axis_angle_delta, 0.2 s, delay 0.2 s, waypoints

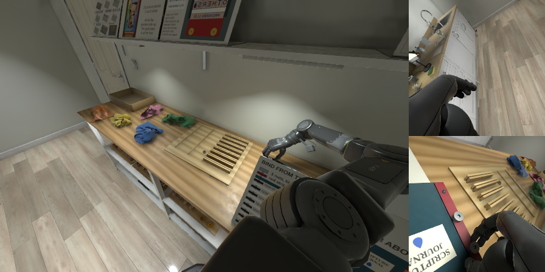R 167 -669 64, 0 -1 -100, 80 60 -1, 26, tips 15 27 124, 23 68 125, 6 68 125, -10 40 64, -21 38 58. L 275 381 344, 0 0 -100, -87 -50 0, 96, tips 15 12 123, 21 -106 124, 4 -106 125, -13 -107 122, -28 -104 102. Base. Head -43 39. Camera 51 -60 620, 57 -53 -62, -68 -73 0

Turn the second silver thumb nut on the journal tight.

right position: 0.1 -0.1 -0.1; rotation: 0.01 0.00 1.00 9.9; gripper: 1.7; thumb: 0.0 0.6 0.0; index: 0.1 -0.1 0.0; middle: 0.0 -0.5 0.0; ring: 0.0 0.0 0.1; little: 0.0 0.0 0.1
left position: 0.0 0.0 0.1; rotation: -0.06 0.14 -0.99 0.4
base: 0.0 0.0 0.0
head: 0.1 0.0
